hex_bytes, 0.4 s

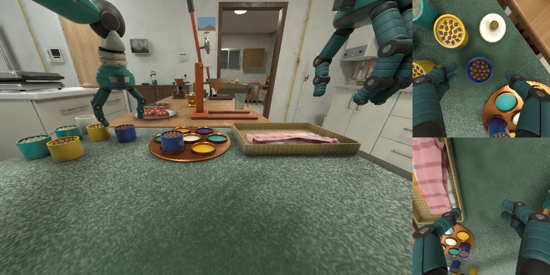R 217 13 234, 0 100 0, 1 0 -100, 71, tips 0 -45 145, 12 44 146, -12 44 147. L -259 104 426, -15 98 16, 72 -1 70, 83, tips 0 51 145, 12 -50 146, -12 -50 147. Base. Head 0 22. Camera 181, 0 38 93, 100 0 0

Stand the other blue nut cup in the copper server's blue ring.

8008008008008008006E18008008008008008008008008007E87EA83C80080080054A800800800800800800800800800800800800800800
